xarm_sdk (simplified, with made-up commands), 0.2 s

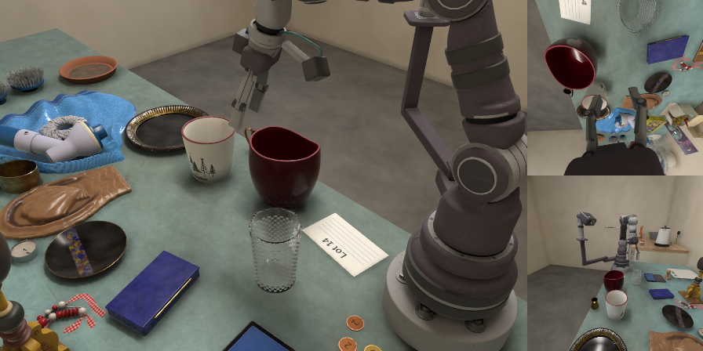R 281 -155 233, 25 -12 -96, 43 90 0, 45. Camera 231 424 550, 4 -80 -60, -100 -4 -1
arm.set_servo_cartesian([281.1, -155.3, 232.7, 180.0, 16.1, 154.4])
arm.set_gripper_position(414)

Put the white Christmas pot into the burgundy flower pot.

arm.set_servo_cartesian([310.3, -209.2, 201.7, 182.7, 25.4, 145.4])
